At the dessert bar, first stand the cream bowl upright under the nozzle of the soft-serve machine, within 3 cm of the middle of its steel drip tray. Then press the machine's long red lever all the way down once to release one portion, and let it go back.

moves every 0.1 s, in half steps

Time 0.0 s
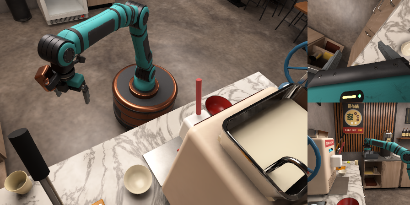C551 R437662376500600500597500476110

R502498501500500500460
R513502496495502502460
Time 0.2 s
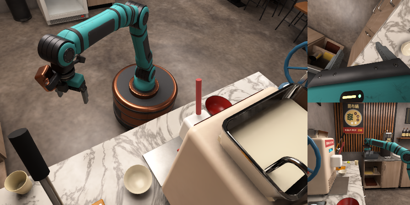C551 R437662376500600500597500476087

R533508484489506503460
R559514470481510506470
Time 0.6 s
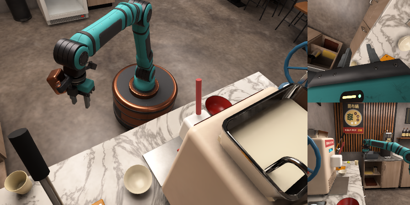C551 R447665370496599489595501470046

R604526443463520506500
R605528442462518500500
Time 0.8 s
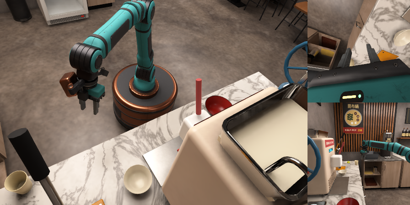C551 R456668365493597478593499464046

R606528443461518498500
R606526443460516495500
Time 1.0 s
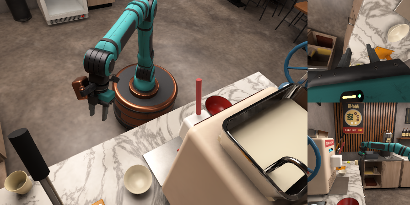C551 R465670359492594468591494460046

R605528442459516492500
R602532438461514489500
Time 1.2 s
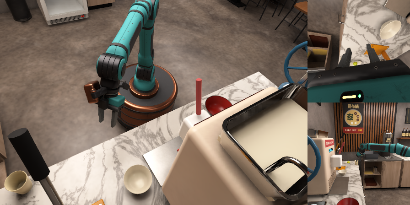C551 R472672355492591460590489457046

R597538435462514487500
R585546432467512485500
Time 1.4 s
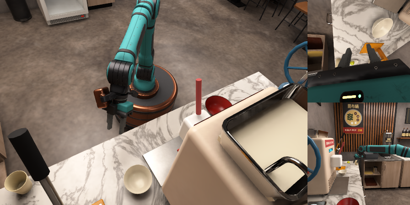C551 R480676350494586450587481455046

R575554429471508487500
R560560428477506488500
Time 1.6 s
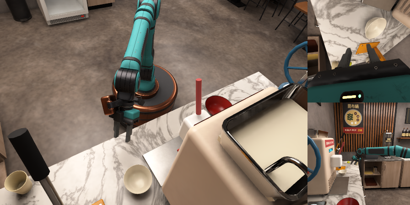C551 R489682342496581441584472455046

R545566426482504491500
R531566432489504492500
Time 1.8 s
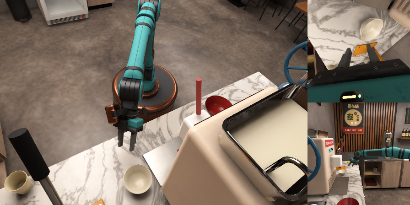C551 R493688335497578438583467455046

R519560442491502495500
R509548457
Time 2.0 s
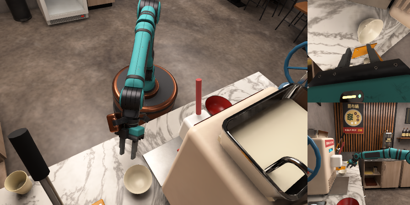C551 R494692331497577436582466455046

R504534471496500498500
R502520483
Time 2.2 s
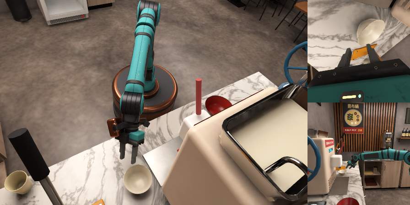C551 R494697327498576436582465455046

hold
hold
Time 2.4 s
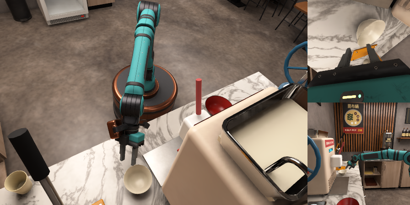C551 R494697327498576435582464455046

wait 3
R498496504
hold
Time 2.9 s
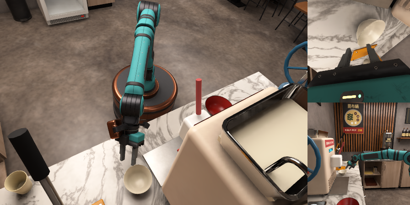C551 R494697327498576435582464455046

R498494504
hold
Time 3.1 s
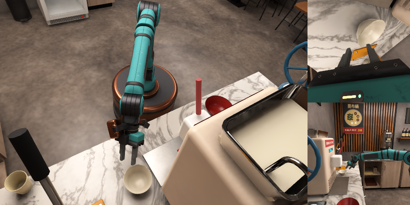C551 R494697327498576435582464455046

R499496502
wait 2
R499510493
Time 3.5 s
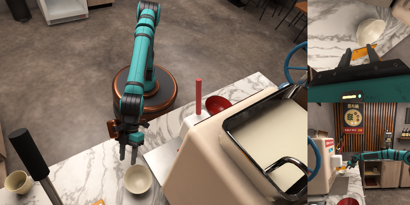C551 R494697327498576435582464455046

R499528479
R501548464
